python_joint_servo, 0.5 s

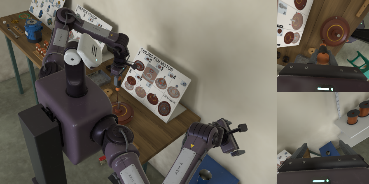R joints 81 112 -53 127 -60 -4 -39, 463 -462 426, 81 -9 -57, -34 -88 -33, 110. L joints 126 46 -133 107 -71 18 -101, 464 264 205, -2 4 -100, -91 -41 0, 31. Torso joints 819. Base. Camera -335 -700 1266, 53 52 -67, 75 -65 9
right.servo_j([1.406, 1.956, -0.927, 2.215, -1.049, -0.062, -0.688])
right.gripper.move(0.110)
left.servo_j([2.201, 0.798, -2.319, 1.870, -1.236, 0.320, -1.764])
left.gripper.move(0.031)
torso.move(0.819)
base.move(0.000, 0.000, 0.000)

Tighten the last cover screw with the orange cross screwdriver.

right.servo_j([1.409, 1.960, -0.927, 2.216, -1.049, -0.059, -0.687])
left.servo_j([2.246, 0.793, -2.359, 1.887, -1.208, 0.337, -2.033])
left.gripper.move(0.022)
